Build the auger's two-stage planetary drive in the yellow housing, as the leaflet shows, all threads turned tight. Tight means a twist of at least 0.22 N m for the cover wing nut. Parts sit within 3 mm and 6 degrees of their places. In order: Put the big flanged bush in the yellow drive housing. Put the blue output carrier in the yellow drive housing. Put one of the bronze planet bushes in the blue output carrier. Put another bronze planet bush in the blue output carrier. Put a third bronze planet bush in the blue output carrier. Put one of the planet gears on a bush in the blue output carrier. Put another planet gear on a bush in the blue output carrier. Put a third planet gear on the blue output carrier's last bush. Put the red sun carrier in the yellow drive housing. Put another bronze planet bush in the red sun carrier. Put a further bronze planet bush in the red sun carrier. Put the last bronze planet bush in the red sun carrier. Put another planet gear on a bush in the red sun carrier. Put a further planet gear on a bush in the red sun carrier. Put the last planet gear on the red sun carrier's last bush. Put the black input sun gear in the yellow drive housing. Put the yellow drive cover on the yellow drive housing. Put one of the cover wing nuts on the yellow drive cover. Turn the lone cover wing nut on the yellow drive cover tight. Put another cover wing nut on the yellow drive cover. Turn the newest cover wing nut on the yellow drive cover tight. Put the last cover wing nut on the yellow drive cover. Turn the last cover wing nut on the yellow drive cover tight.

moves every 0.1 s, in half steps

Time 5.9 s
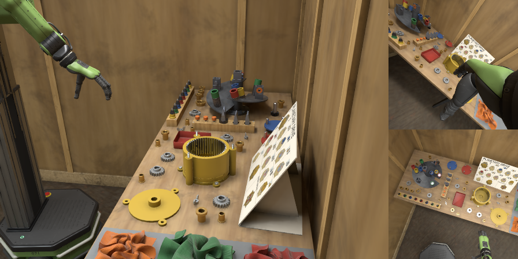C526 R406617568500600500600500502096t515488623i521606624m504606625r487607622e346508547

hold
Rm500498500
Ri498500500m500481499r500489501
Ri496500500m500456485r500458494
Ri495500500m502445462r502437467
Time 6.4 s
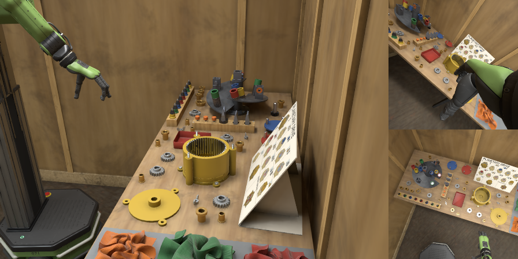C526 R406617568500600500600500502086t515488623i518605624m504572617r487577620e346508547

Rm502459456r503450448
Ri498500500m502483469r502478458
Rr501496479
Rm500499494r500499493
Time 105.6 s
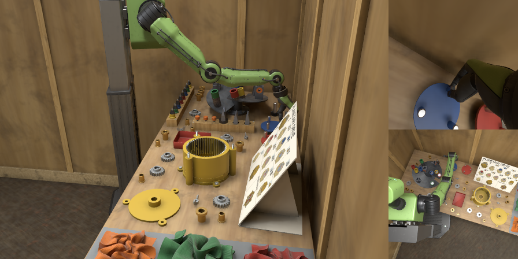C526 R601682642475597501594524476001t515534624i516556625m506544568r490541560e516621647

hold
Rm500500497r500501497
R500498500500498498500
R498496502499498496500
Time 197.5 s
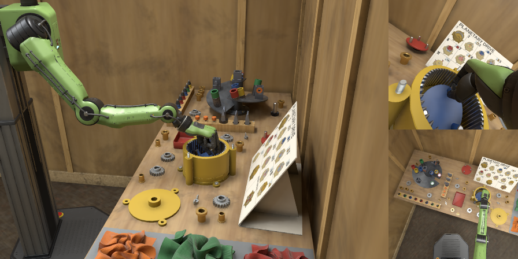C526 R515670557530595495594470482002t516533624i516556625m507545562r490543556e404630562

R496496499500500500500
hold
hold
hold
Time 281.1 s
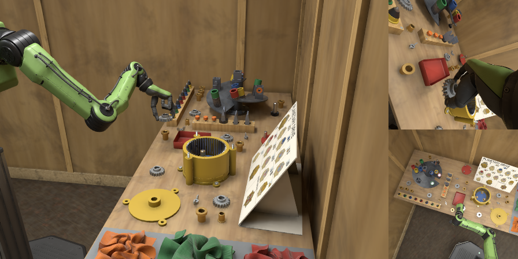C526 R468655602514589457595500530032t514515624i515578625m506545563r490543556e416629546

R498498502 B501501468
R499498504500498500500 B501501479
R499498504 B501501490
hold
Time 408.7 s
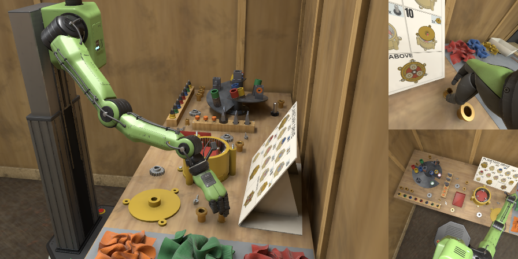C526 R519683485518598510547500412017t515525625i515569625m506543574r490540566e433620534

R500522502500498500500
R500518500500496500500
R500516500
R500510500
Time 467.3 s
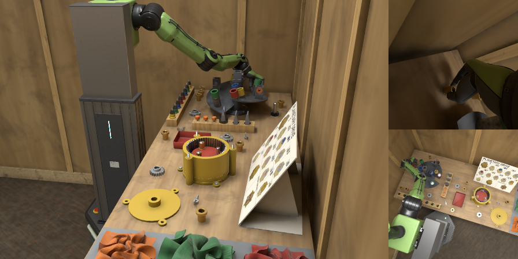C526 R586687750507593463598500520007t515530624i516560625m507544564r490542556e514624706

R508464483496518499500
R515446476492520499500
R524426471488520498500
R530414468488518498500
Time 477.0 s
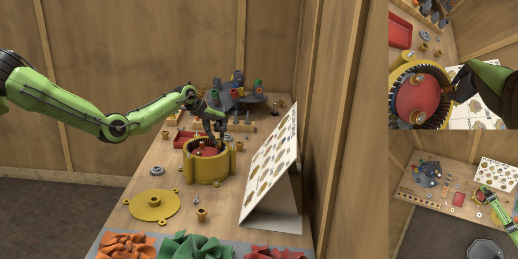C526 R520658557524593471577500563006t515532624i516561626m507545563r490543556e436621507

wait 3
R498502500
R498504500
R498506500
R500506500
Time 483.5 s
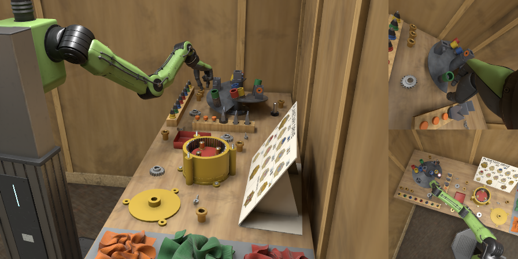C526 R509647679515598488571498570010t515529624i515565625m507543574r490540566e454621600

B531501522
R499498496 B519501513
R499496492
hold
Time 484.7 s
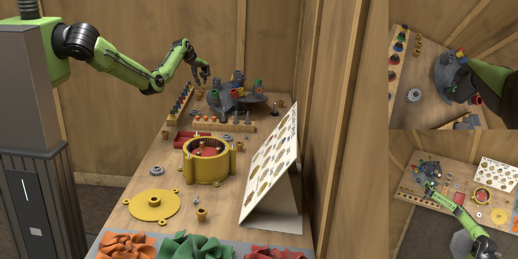C526 R506647690515598489569498572010t515529624i515565625m507543574r490540566e455621613

R496516503502502502500t500495500i500505500 B500500500
R493534507505506507500t500487500i500513500
R487558510509510509500t500479500i500520500
R482574514511514511500t500480500i500519500
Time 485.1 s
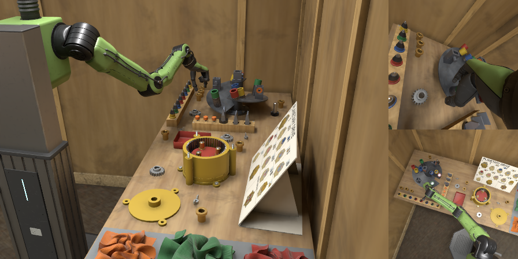C526 R504656692510599492573498568033t515514625i515581626m507543574r490540566e453623612

R478580513512514514500
R478574511513514512500
R483558506509510509500
R488540502505508507500
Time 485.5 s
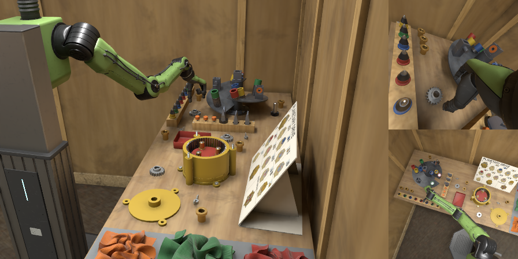C526 R500670694501600499579500561047t515504625i515589626m507543574r490540566e449626612

R494520503
hold
hold
R498498500500500500500
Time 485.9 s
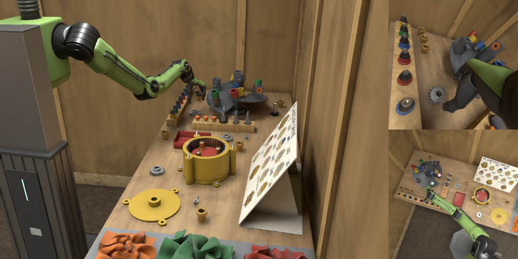C526 R499672694500600500580500561047t515504625i515589626m507543574r490540566e449627612

hold
hold
hold
R498516502502500500500
R496532503502500502500
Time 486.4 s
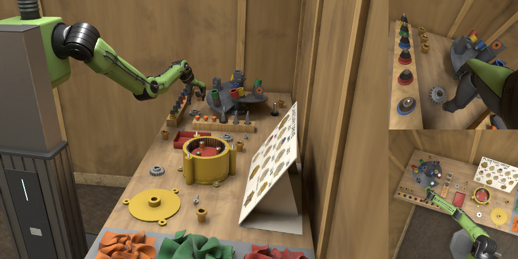C526 R499674694499600500580500560047t515504625i515589626m507543574r490540566e448627612

R493548505502498502500
R495554505504498502500
R496550503
R498538502502498500500
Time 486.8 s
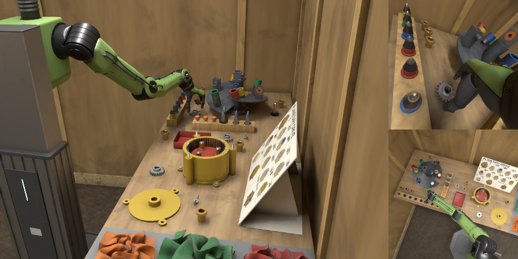C526 R498684695498600502579501561047t515504625i515589626m507543574r490540566e447627613

R498528500502498500500
R498524500
R500522500500498500500
R500518500
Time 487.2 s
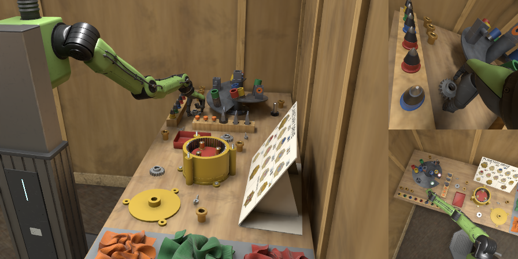C526 R498689695498600502578500563047t515504625i515589626m507543574r490540566e446627614

R500512500
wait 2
Rt500503500i500496500
Rt500504500
Rt500504500i500495500
Rt500504500i500495500
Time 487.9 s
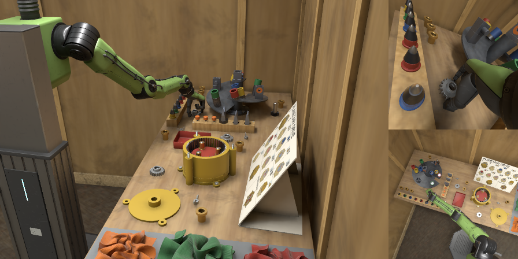C526 R498690695498600503578500563042t515508625i515586625m507543574r490540566e446626614

Rt500504500i500495500
Ri500495500
Rt500503500i500495500
Rt500504500i500495500
Ri500495500
Rt500503500i500495500
Rt500498500i500495500
Ri500495500
Ri501495500
Rt500506500i501495500
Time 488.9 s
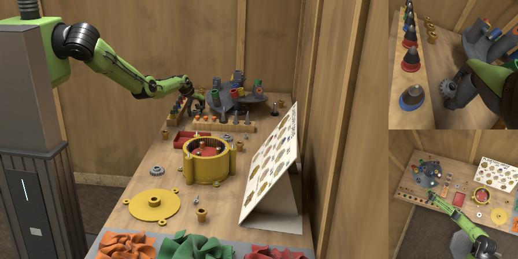C526 R498690696498600503578500563036t515510625i514580625m507543574r490540566e446626614

Rt501516498i502486498m500500498r500500498
Rt502524496i503477496m500500497r500500497
R498502498t502524496i503476495m500500497
R498488500t502524495i503473494m500500497r500500497
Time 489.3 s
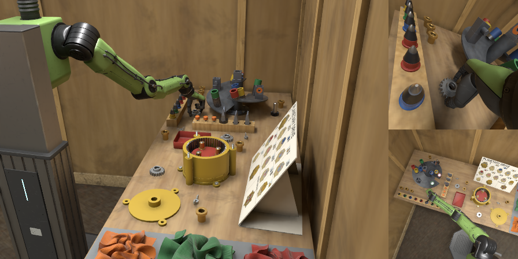C526 R498690695498600503578500563030t515515624i516578625m507543571r490540563e446627614

R498470500500504500500m500500497r500500497
R499442504500506500500t501525495m500500497
R500420502500506500500t502525495m500500497r500501497
R500406498500508500500
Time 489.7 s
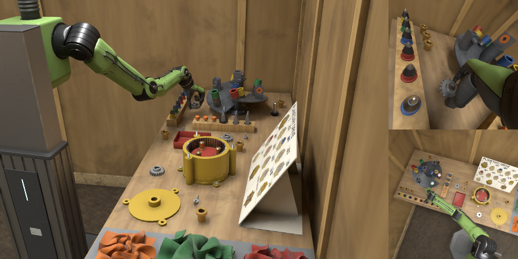C526 R498677695498600503580500559030t515515624i515577625m507543567r490541559e447628612

R499406490500512500500t502526495m500500497r500501497
R497408475500514500500
R493414461500518500500
R488426452500518500500m500501498r500501498
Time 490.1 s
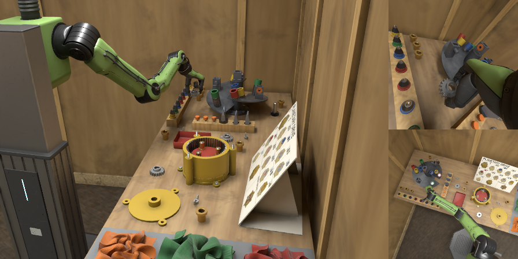C526 R497659689498600504587500550030t515515624i515577625m507543564r490542557e450628608

R486438454498516500500
R488454464498512500500
R491470477500508500500
R494486487
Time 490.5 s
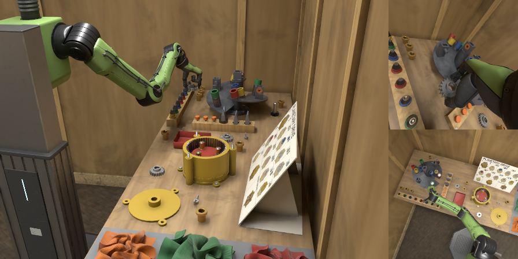C526 R495650682499600504590499543031t515515624i515577625m507544563r490543555e453629603

R497494496500502502500
hold
hold
B499500499
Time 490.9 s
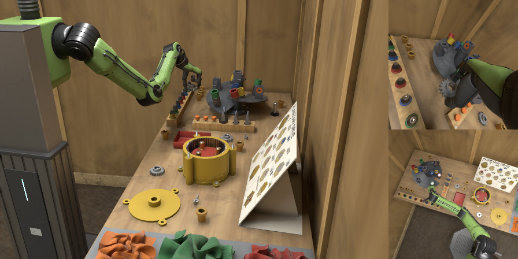C526 R495650682498600503591500543031t515515624i515577625m507544563r490543555e453629603

B493500493
B482500480
R501496494500500500500 B468501466
B455502453
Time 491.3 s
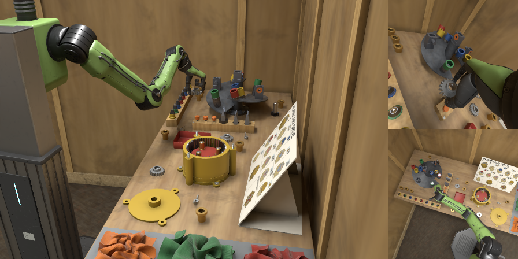C526 R501651663498600502593501536031t515515624i515577625m507544563r490543555e453629592

B446503444
R497496496t503527495m500501500r500501500 B440503437
B437504434
B436504433
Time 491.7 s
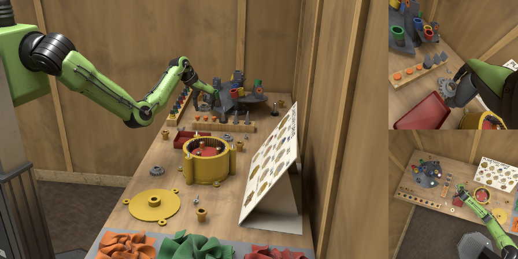C526 R509651610499600503598500518031t516515625i515577625m507545563r490543555e449629551

R498496498 B439503437
B446503444
B455502452
B466501464
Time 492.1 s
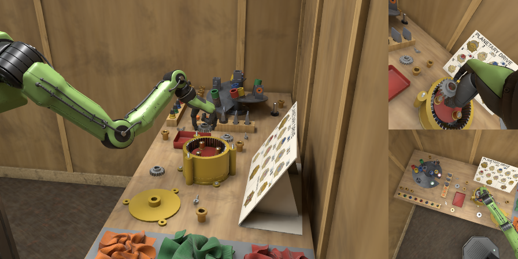C526 R508650564500600504600500502031t516515625i515577625m507545563r490544555e438629513

R501500506 B478501479
R501500506 B491501490
R501500508
hold
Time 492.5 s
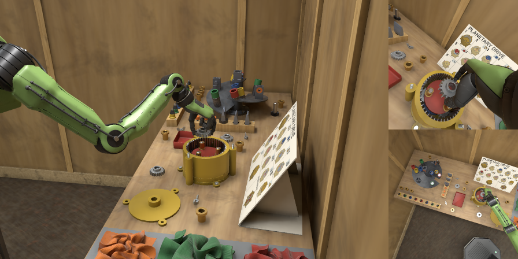C526 R507650558500600504600500500031t516515625i515577625m507545563r490544555e434629505

hold
hold
hold
hold
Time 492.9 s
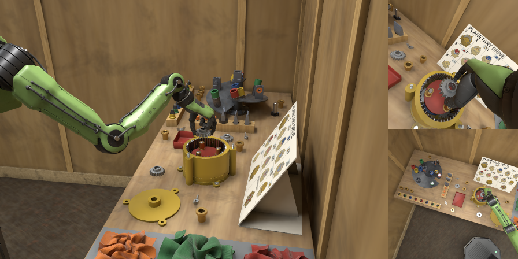C526 R507650557500600504600500499031t516515625i515577625m507545563r490544555e435629505

hold
B500500500
R502498500
hold
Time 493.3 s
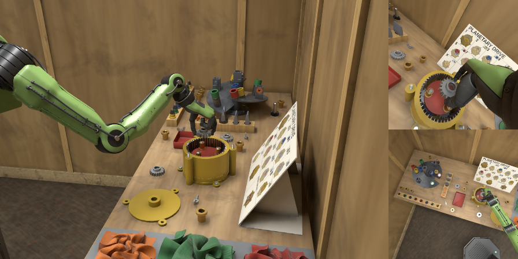C526 R507650558500600503600500499031t516515625i515577625m507545563r490544555e435629505

R500498502
hold
hold
hold
R498508512500492500500
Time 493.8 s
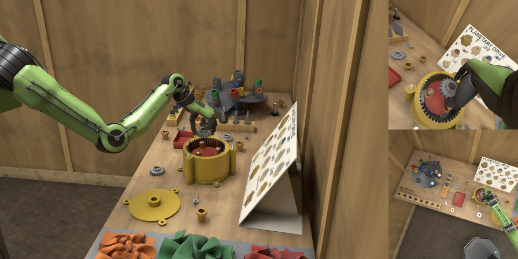C526 R507650558500600504600500499031t516515625i515577625m507545563r490544555e435629505

R497520524498486500500
R495530536498480500500
R495536540498476500500
R494536533498480500500
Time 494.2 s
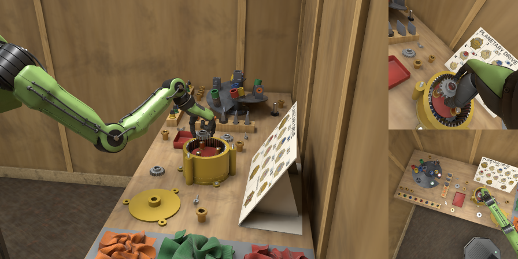C526 R506657564499600502599500513031t516515625i515577625m507545563r490544555e432630509

R495530520498488500500
R497518510500494500500
hold
hold
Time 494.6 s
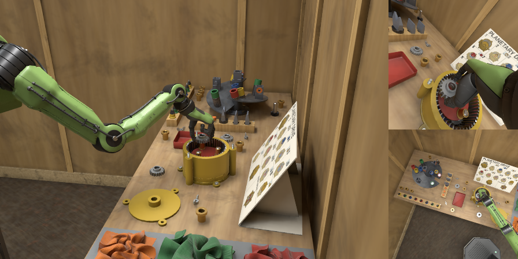C526 R506661567499600501598500519031t516515625i515577625m507545563r490544555e431631511

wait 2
R498498500
R498502500
R498504500
R498506500
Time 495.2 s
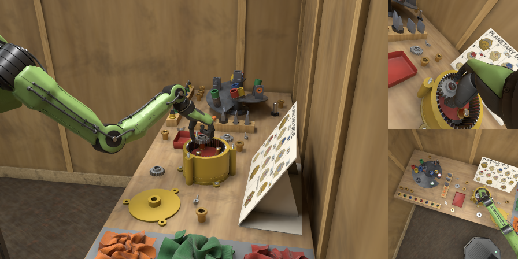C526 R506662567499600501598500519031t516515625i515577625m507545563r490544555e431631510

R498506500500498500500
R500506502
R500506502
R498506500
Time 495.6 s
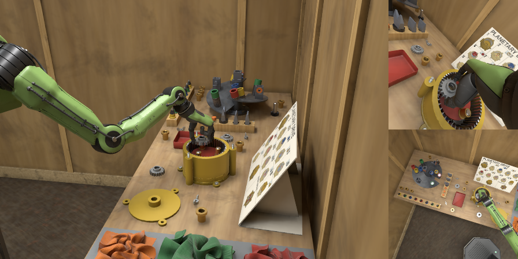C526 R505664567499600501598500519031t516515625i515577625m507545563r490544555e431632510

R498506500
R500508500502502500500
R500508500
R498508500
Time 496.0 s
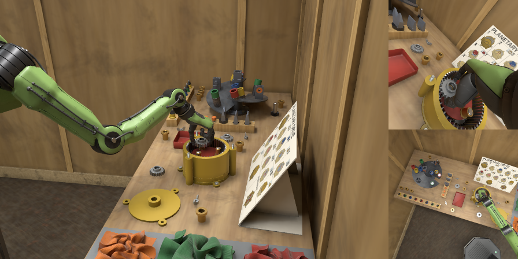C526 R505666567499600502598500519031t516515625i515577625m507545563r490544555e430632510

R498508500502500500500
R500510500502502500500
R500508500
R500508500
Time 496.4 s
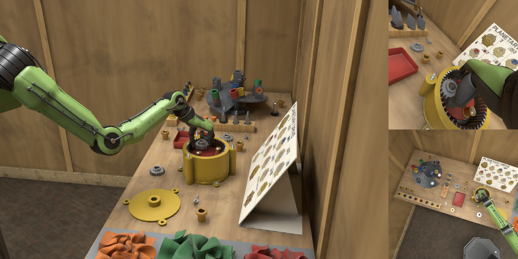C526 R505668567499600503598500518031t516515625i515577625m507545563r490544555e430633510

R498508500502502498500
hold
R500500500500500500500
hold
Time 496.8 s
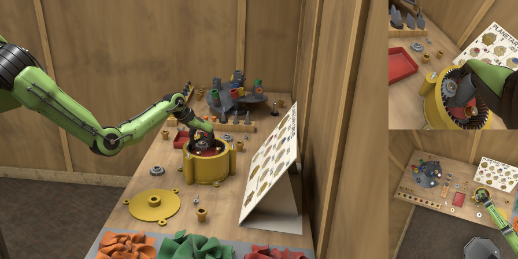C526 R505669567499600503598500517031t516515625i515577625m507545563r490544555e429633509

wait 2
Rt500514498i501487498
Rt500501500i500499500
Rt500499500i500501500
Rt500498500i500502500
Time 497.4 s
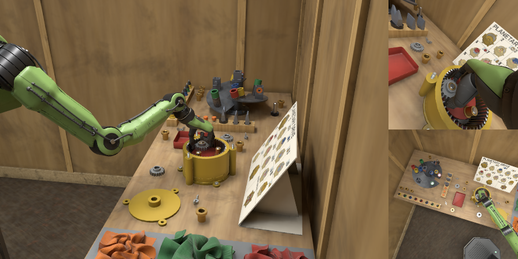C526 R505669567499600503598500517035t515513625i515579625m507545563r490544555e429633509

Rt500497500i500503500
R498500500
R498490500500502500500t501498500
R500472500t501498500
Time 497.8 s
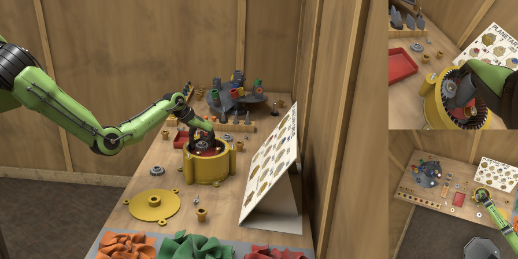C526 R505667567499600503599500517038t515511625i515582625m507545563r490544555e429633509

R497446494500506500500m500500501
R488426482500510500500t500500499m500499505r500498504
R463432475498506500500t500501500m500498507r500497506
R426460478496496499500m500498508r500498507
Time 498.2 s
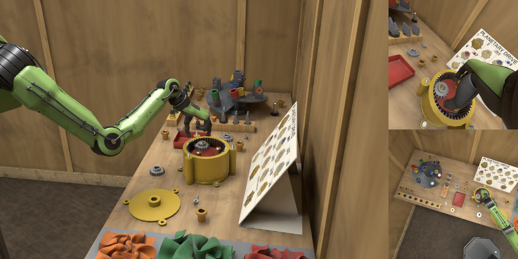C526 R500654563500600503599500513037t516511624i515582625m507543569r490541560e431632507

R397486483496486499500t499501500m500500506r500499506
R387496484496482499500r500500504
R391514482496482501500r500500503
R402538481498480502500m499500501
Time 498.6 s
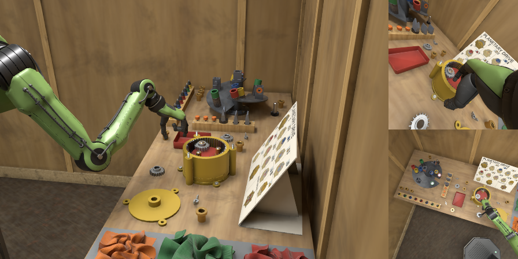C526 R478655559501600500597499525036t515511624i515582625m507544573r490541565e421641498

R416562481498480502500
R433576485500482502500m500500501
R449570487500484502500
R463554491500488502500
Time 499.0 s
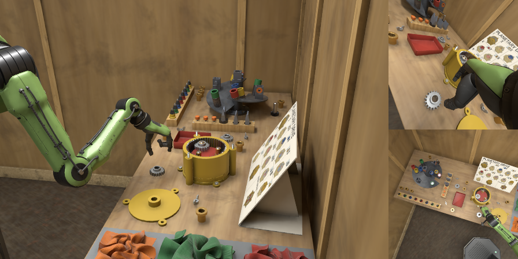C526 R465669555500600500593500537036t515511624i515582625m506544574r490541566e407647488

R476532495
hold
hold
hold
hold
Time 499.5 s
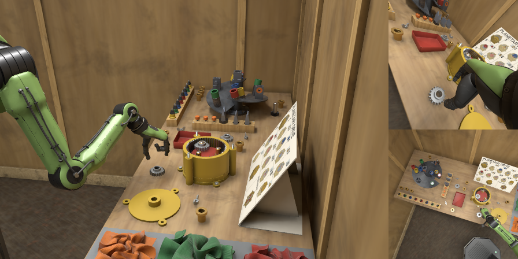C526 R463672555500600500592500538036t515511624i515582625m506544574r490541566e404648485

hold
R498514504502500500500t500493500i500507500
R497530508506500501500
R495546509508500503500
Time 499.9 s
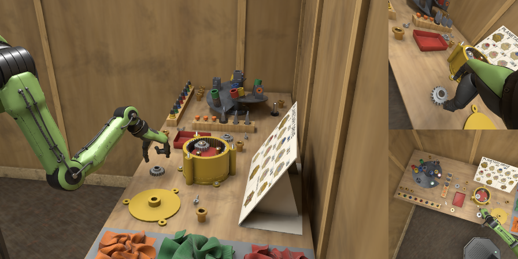C526 R463676556499600503592500538045t515506624i515588625m506544574r490541566e403649485

R493554509508500503500i500502500
R493550507506500503500
R495540505504500501500
R498530504502498500500
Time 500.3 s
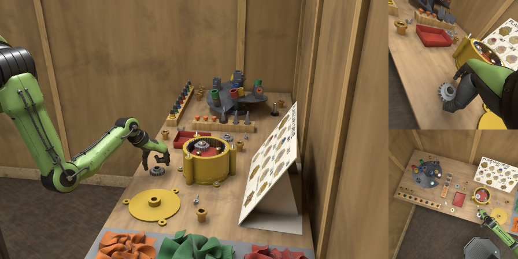C526 R462686557497600506592500538047t515504624i515589626m506544574r490541566e399650484

R500526502
R500524500500498500500
R500522500500498500500
R500512500
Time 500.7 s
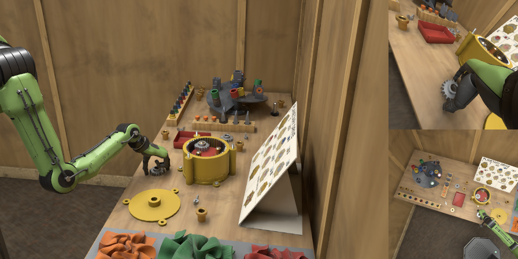C526 R462690558497600506592500540047t515504624i515589625m506544574r490541566e398650484

hold
R500502500500500500500
R500502500
Rt500504500i500496500
Rt500505500
Ri500495500
Rt500505500i500495500
Ri500495500
Rt500504500i500495500
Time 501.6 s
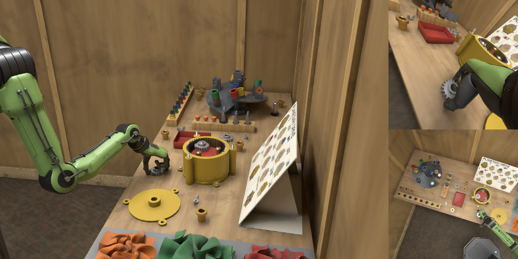C526 R462690557497600507592500540039t515510624i515584625m506544574r490541566e397650484

Rt500504500i500495500
Rt500504500i500495500
Rt500499500i500495500
Ri500495500
Rt500501500i500499500
Rt501510499i501491499m500500499r500500499
Rt501520498i502482498m500500497r500500497
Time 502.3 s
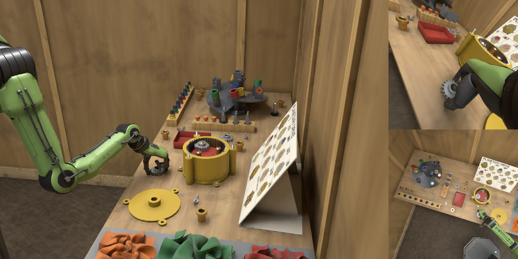C526 R462690557497600507592500540036t515511624i515580625m506544574r490541566e397650484

Rt502525496i503475495
R500500500m500500497r500500497
R500482500500502500500t501525495i502474494m500500497r500500497
R502458500500504500500i502475495m500500497
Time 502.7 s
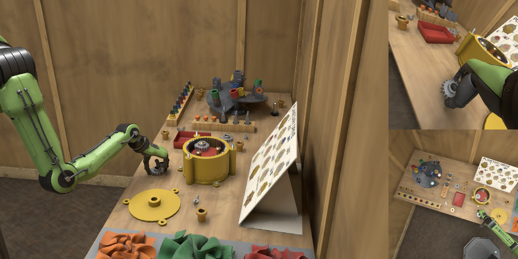C526 R462689557497600507592500539032t515514624i515578625m506544570r490541562e398650484

R512428500498510500500m500500497r500501497
R523410495496516501500m500500497r500501497
R530400490496522501500
R533398482496524499500m500500497r500501497
